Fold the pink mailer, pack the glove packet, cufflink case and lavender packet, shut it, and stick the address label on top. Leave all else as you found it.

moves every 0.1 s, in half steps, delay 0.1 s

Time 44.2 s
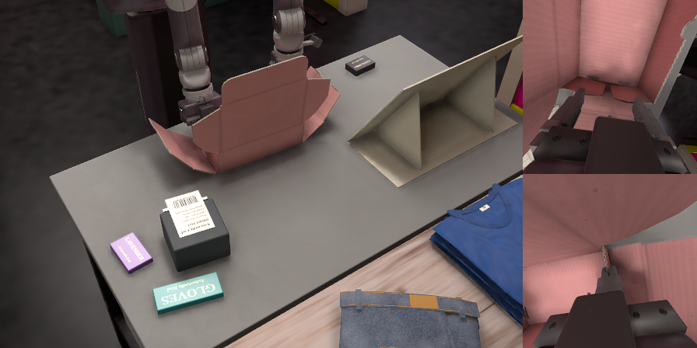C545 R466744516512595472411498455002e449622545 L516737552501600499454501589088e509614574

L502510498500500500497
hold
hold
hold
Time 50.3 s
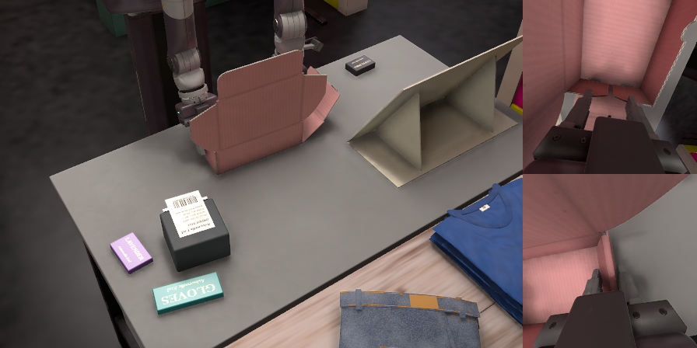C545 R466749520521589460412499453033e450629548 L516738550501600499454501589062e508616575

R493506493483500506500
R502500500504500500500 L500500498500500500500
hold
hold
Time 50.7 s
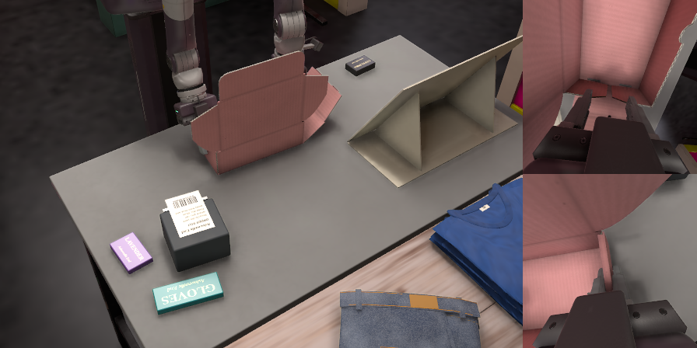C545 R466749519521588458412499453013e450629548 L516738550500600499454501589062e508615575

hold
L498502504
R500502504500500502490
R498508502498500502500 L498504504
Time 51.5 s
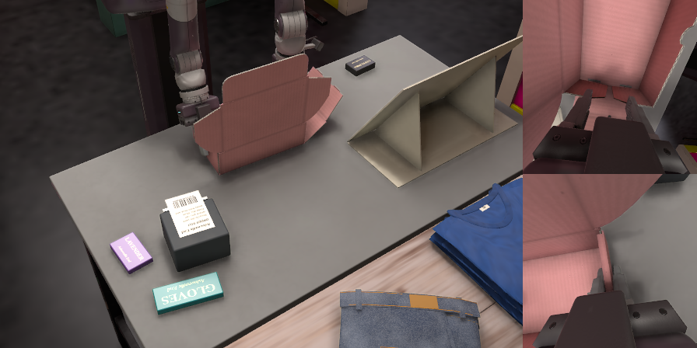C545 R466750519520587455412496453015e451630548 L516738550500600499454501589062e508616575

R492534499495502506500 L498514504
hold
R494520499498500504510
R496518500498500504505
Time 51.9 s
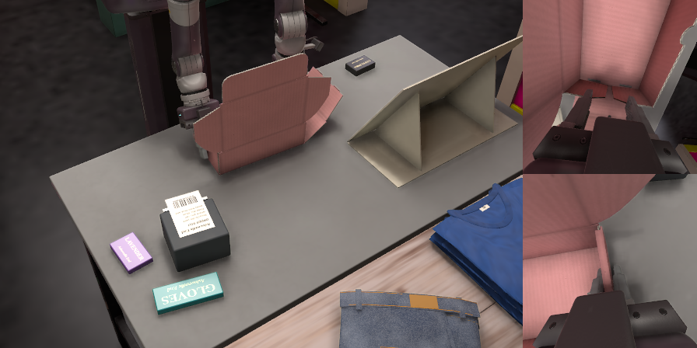C545 R465753519518587454411494454026e452634549 L516738550501600499454501589061e508616575

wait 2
R498514498
hold
R498516498
hold
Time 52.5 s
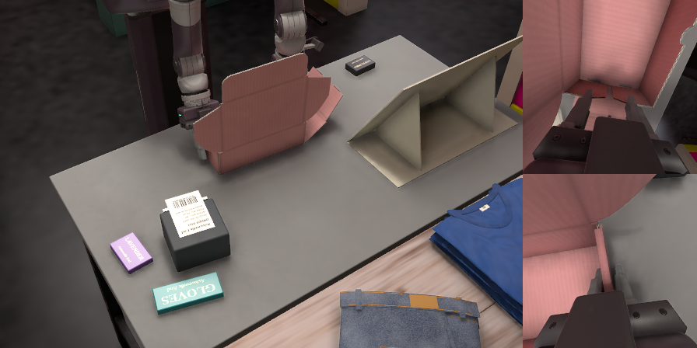C545 R465753519516588455412492454021e453634549 L516738550501600499454501589061e508616575

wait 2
R500512498 L502484504502494502500
R502508498494500497497 L507458507502484502500
L517452510500466500500
R502508498494500497497 L527466517500448500500
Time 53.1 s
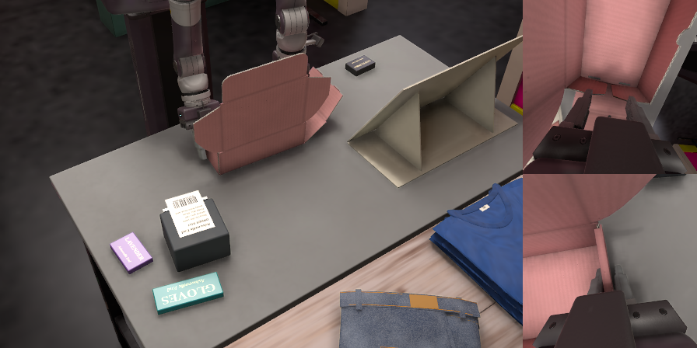C545 R465753519516588455412492454018e453633549 L517732550500600500446500584062e509610578

L533480517500438500500
L536486518500436500497
R500508498494500499497 L536490520500436498500
L536490520502434498497
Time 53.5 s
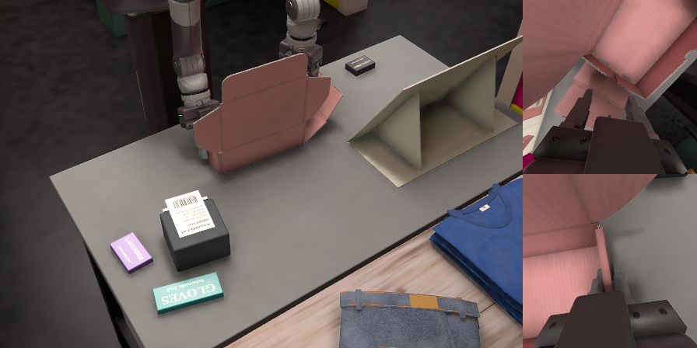C545 R465753519517588455412493454016e452633549 L524728555500600499414500551059e514607582

L534488519502434500500
L534488519500434500500
L534490519500436498500
L538490520500436498497
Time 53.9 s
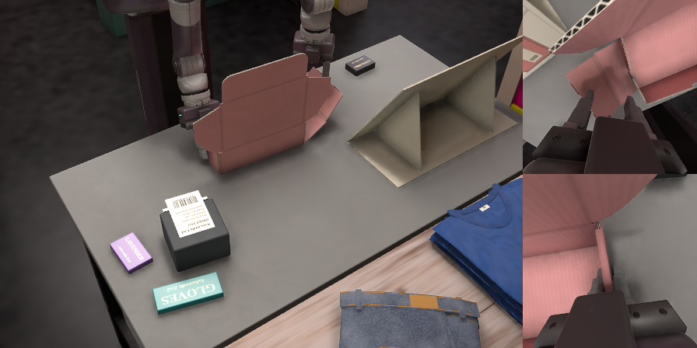C545 R465753519517588455412493454016e452633549 L532726559500600500400500504056e519605585

L548490523500434500500
L557492530500438500497
L567498535502458500500
L569506537502480500500
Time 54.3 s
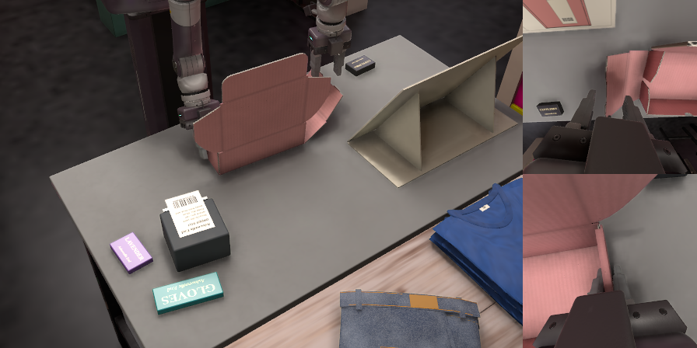C545 R465753519517588455412493454016e452633549 L544724565500600499409499459050e527605591

L552518527500492498500
L529532515
L508548505
L494556499
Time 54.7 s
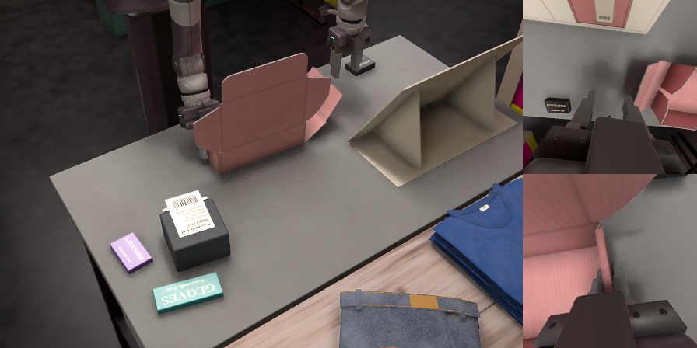C545 R465753519517588455412493454016e452633549 L553728569500600500412499453050e532608592

L492538499
hold
hold
hold
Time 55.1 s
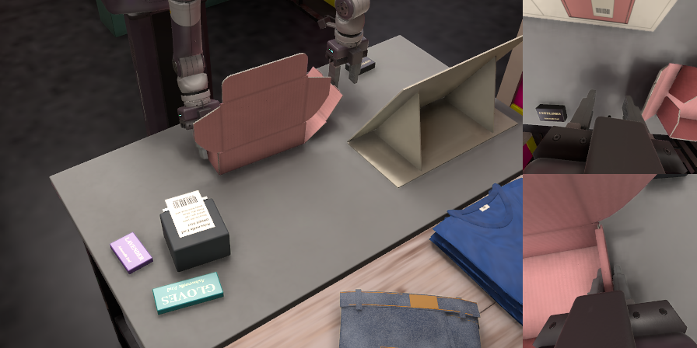C545 R465753519517588455412493454016e452633549 L553736569500600500412500453050e534615590

hold
hold
L475482490
L450466477
L439458470
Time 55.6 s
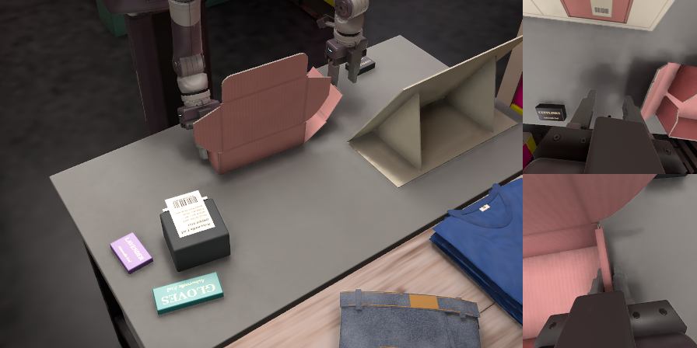C545 R465753519517588455412493454016e452633549 L551735568500600500412500453050e532613589

L439462470
L439468468
L437474466
L433482465
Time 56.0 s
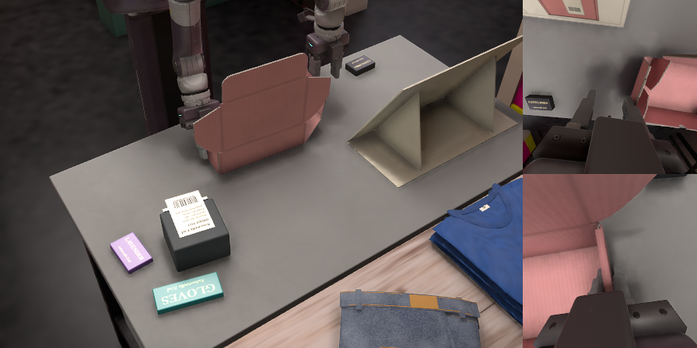C545 R465753519517588455412493454016e452633549 L536726561501600500412500453050e519605586

L433488467
L442494472
L456500478
L462508480
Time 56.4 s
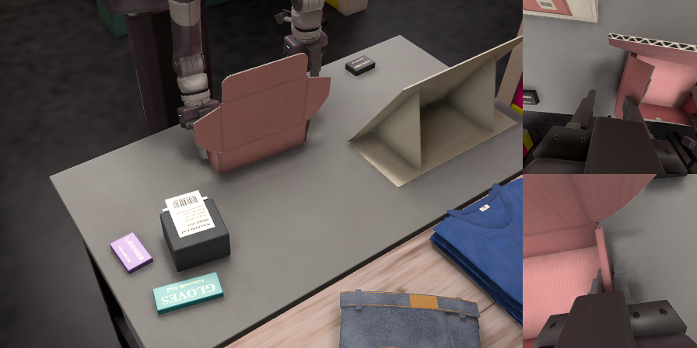C545 R465753519517588455412493454016e452633549 L523724554501600500412500453050e511604582

L464518480
L467528483
L471534485
L479542490
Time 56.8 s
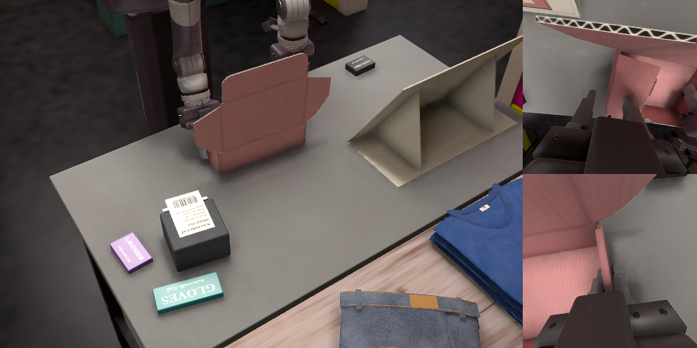C545 R465753519517588455412493454016e452633549 L516728550500600500412500453050e507607579

L486548495500500500505
L498548500494500499500
L508548503486500497500
L514546499478500494500
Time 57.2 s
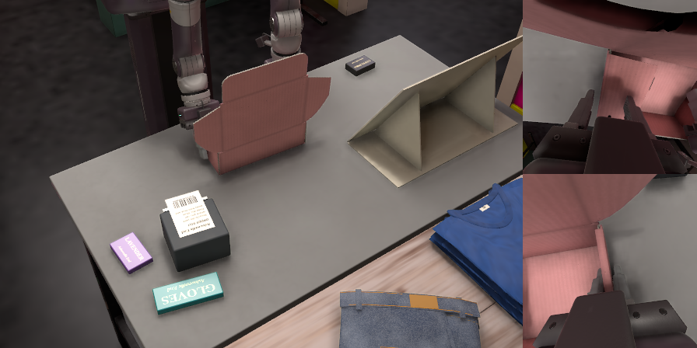C545 R465753519517588455412493454016e452633549 L514739549501600496412499453055e507617575

L515544493473502491494
L513536489469502489500
L511526491467502489490
L511518491470498481500
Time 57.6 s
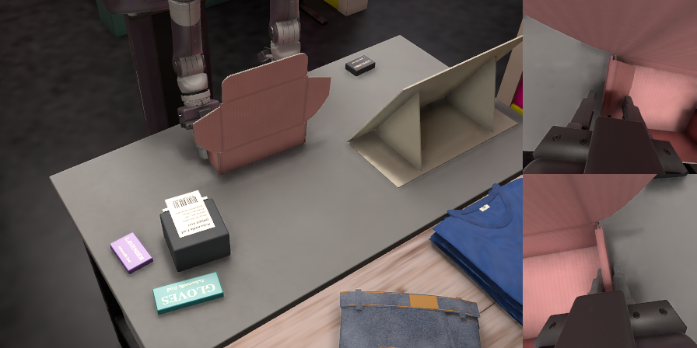C545 R465753519517588455412493454016e452633549 L516747547507597476411495455041e508624575

L513512493474496473491
L514508497481498470500
L516508502489500473476
L516510504496500484500
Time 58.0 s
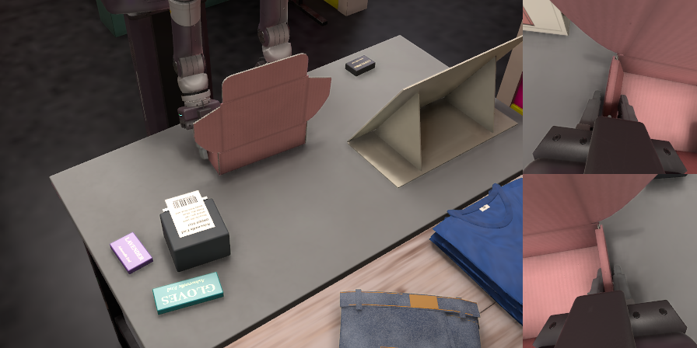C545 R466753519517587454412493454017e453633549 L518749545523588459411502454027e503629574

L514512505501498490500
hold
hold
L504512500503498494495
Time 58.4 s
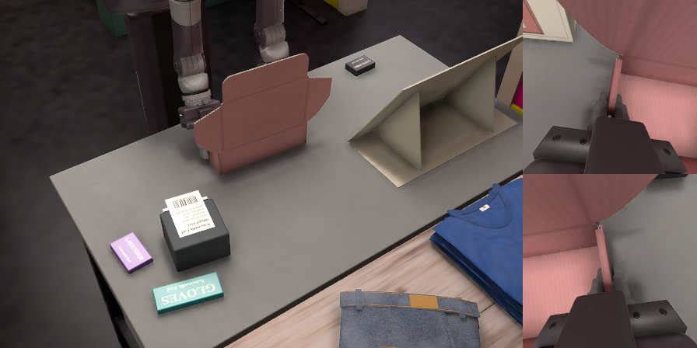C545 R465753519517587454412493454016e453633549 L519749546526587458411505454014e503629574

hold
hold
L504518500500498496508
L506524503
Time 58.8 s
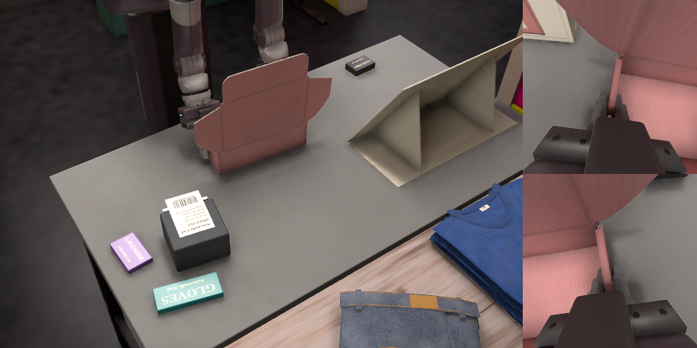C545 R465753519517587454412493454016e453633549 L519749546527587458411505454014e502630574

L506530503
L506532503502500498508
L506532505
L506524505
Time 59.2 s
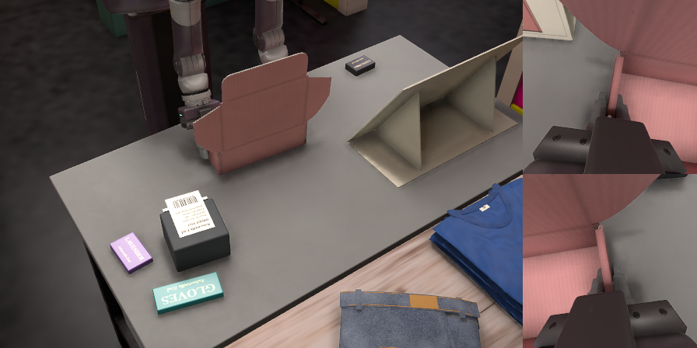C545 R465753519517587454412493454016e453633549 L520752546528586458411506454016e503633573

L506522505
L506520505500500498510
L506520505500500498504
L504518502498500498497
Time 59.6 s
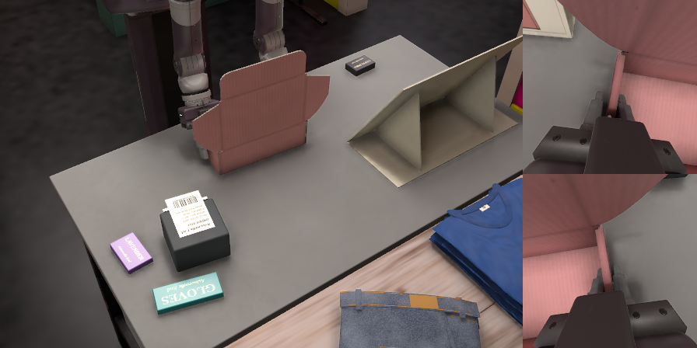C545 R465753519517587454412493454016e453633549 L520753546528587459412506453026e503633573

hold
hold
L504518500496502498497
hold
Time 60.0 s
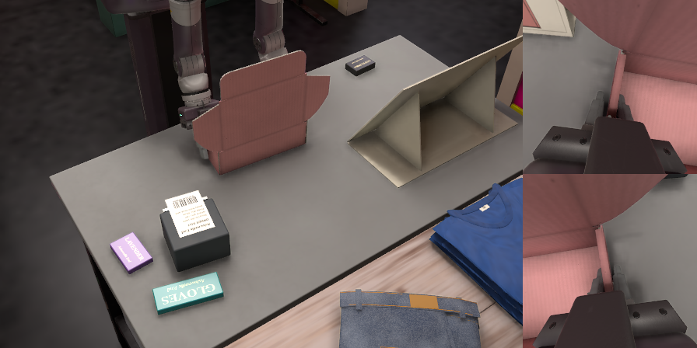C545 R465753519517587454412493454016e453633549 L520753546528588461412507453021e503633573

L504520500
hold
hold
R498504500 L504512498494500497504
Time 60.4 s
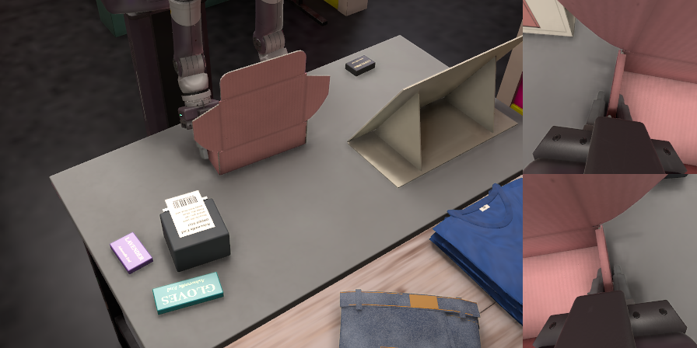C545 R465753519517587454412493454016e453633549 L520753546528588461412507454020e503633573

R498498500496498500512 L502502498494500497508
R498492500 L500494498
R498484502 L498484500
R495462512 L493462509
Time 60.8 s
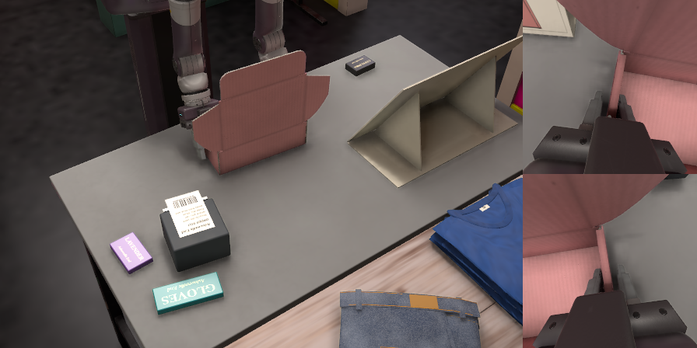C545 R465752519517587454412493453028e452632549 L520752546528587461412508453028e502632573

R488440523500500500505 L488438523498502502505
R483430531510500503500 L485430531507500509500
R481430532524500506507 L485430535519498516507
R479436528535502509500 L487436533528498525500
